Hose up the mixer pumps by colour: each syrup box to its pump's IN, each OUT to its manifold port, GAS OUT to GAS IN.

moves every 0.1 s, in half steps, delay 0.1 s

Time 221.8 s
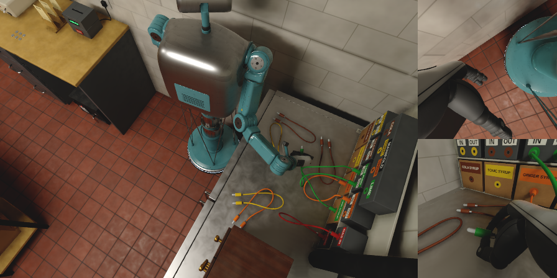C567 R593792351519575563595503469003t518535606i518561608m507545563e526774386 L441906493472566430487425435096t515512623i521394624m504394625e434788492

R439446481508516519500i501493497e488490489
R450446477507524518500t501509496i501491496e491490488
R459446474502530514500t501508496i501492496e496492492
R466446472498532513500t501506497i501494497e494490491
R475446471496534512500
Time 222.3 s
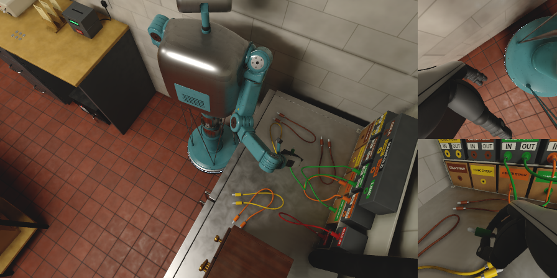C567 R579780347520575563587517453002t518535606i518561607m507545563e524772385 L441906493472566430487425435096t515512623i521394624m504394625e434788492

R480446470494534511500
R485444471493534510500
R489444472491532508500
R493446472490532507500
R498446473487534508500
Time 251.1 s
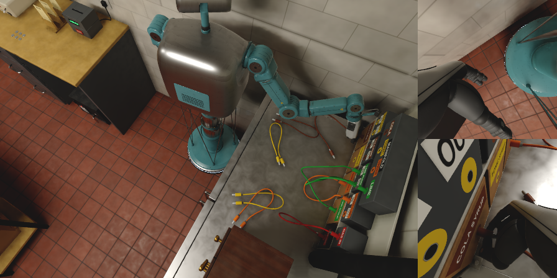C567 R671793374569572507455550426002t515537605i518561608m507545563e583771403 L441906493472566430487425435096t515512623i521394624m504394625e433788492

R500500500t500499500i500501500
R490492500500498500500t500498501i500502500
R477480500t500498500i500502500
R460470503t500493501i499505499m500499504e476512489
R451466505t501493501m500499506e473514489
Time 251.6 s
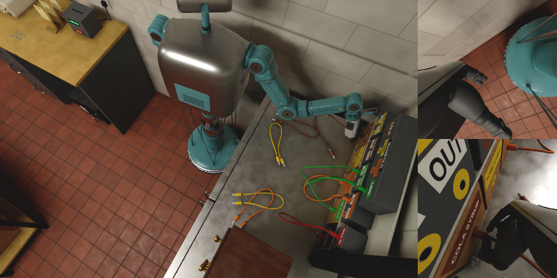C567 R666789374568573507455550426008t515532605i518565608m507545564e580773402 L441906493472566430487425435096t515512623i521394624m504394625e433788492

R466476505t502495501i500502500m500500506e482510494
Rt502498500m500500506
R500502500m500499505
Rt501499500m500499504
R496498499t501500500
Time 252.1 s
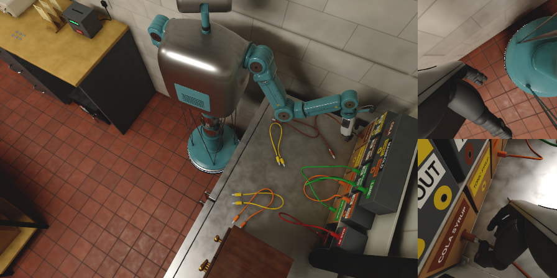C567 R662786375568573507455550426014t517527606i517567608m507543573e578774402 L441906493472566430487425435096t515512623i521394624m504394625e433788491

R477486500496506502500t501503500i500497499
R457476497489514504500t501500500i500499500m500500501
R451482495485522506500t500502499i500497499m499500500
R453492492481528508500t500499500i500501500m500500501
R458502489479530511500e497510523
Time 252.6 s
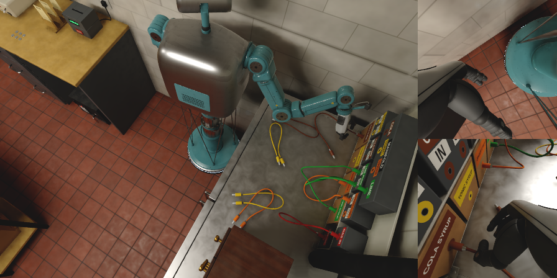C567 R652783373565575490442541429011t518528606i518565607m506543574e575776402 L441906493472566430487425435096t515512623i521394624m504394625e433788491

R461510488480530513500t500499501e506516552
R466514489482528514500e510514560
R468518489482530514500e510510550
R471520485482530517500i500499500e509504537
R473524482482530517500e511500528
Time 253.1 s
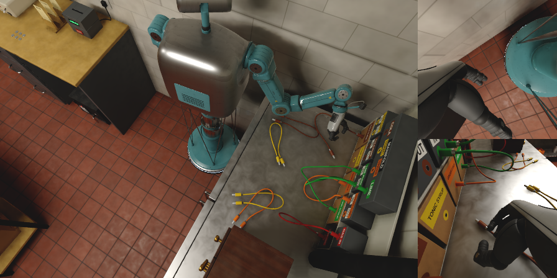C567 R643786369551578464422523441013t518527607i517567607m507543575e576778412 L441906493472566430487425435096t515512623i521394624m504394625e433788492

R476528482484530518500e511498521
R477534480485528516500e514496518
R481538478486526515500e516494519
R486540479490520513500e516492519
R492526487494512508500e510494513
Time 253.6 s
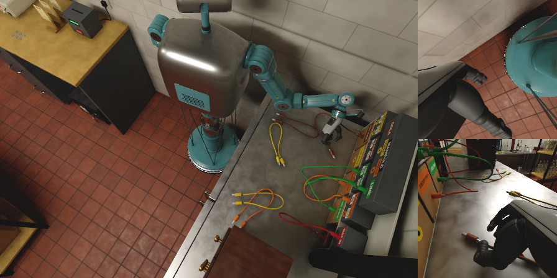C567 R636796362525578442407502462012t518527607i518566607m507543575e581777419 L441906493472566430487425435096t515512623i521394624m504394625e433788492

hold
R498500499500500500500
R500500500
R500502500
R504508495
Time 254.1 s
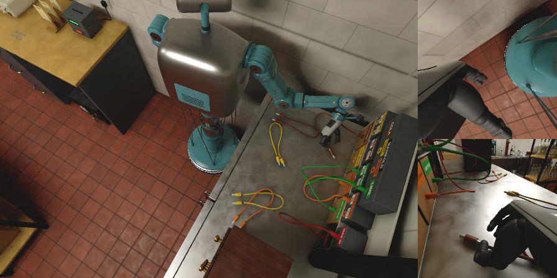C567 R635797362523578441407500464012t518527607i518566607m507543575e581777420 L441906493472566430487425435096t515512623i521394624m504394625e434788492

R504514488500502500500e508496506
R504518485e511494508
R505518486500502500500e511494508
R505516486500502500500e511494506
R505516486e512494504
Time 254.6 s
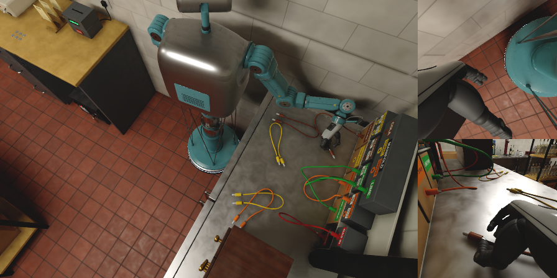C567 R636801358522578441406500466012t518527607i518566607m507543575e584776422 L441906493472566430487425435096t515512623i521394624m504394625e434788492

R505518486500502500500e510494503
R504518485e512492501
R504518485500502500500
R504516488
R503510492
